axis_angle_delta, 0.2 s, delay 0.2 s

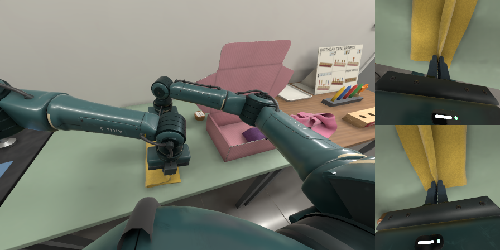R 520 -28 842, 5 12 -99, 5 99 12, 4. L 328 -16 842, 12 13 -98, -6 -99 -14, 4. Base. Head -16 42. Camera 110 -23 1234, 72 -20 -67, -27 -96 0

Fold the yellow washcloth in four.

right position: 0.0 -0.5 -1.5; rotation: 0.96 -0.27 0.00 0.5; gripper: 2.5
left position: 0.0 -0.5 -1.4; rotation: 0.90 -0.20 -0.38 0.1; gripper: 2.5
base: 0.0 0.0 0.0
